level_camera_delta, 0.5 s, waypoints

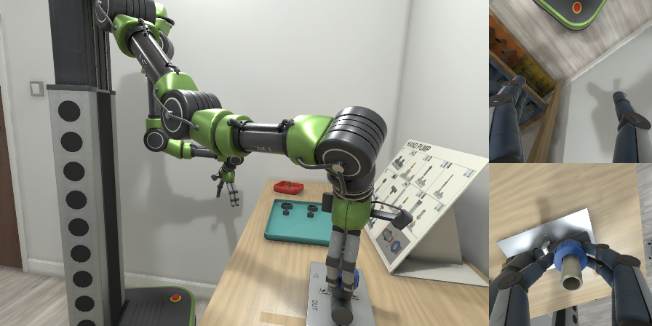R 175 263 434, -1 100 -1, -49 -2 -87, 38, tips 0 -29 145, 12 25 146, -12 26 146. L -75 415 1297, 0 100 0, -59 0 81, 126, tips 0 75 145, 12 -74 147, -12 -74 147. Camera 1103, 1 18 98, 100 -3 0

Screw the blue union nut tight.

R499499501500647498485t500523492i500483495m500481495 L500500500
